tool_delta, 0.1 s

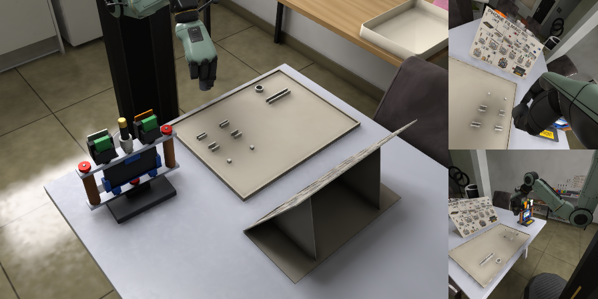R -49 783 1044, 0 100 4, 37 3 -93, 15, tips 19 32 148, 21 78 150, 8 54 76, -14 51 67. Base. Camera 1778, 0 71 70, 100 -1 0

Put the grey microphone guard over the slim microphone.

R457522479499499501485t500508499i501492498m500500500r500500500 B500500500
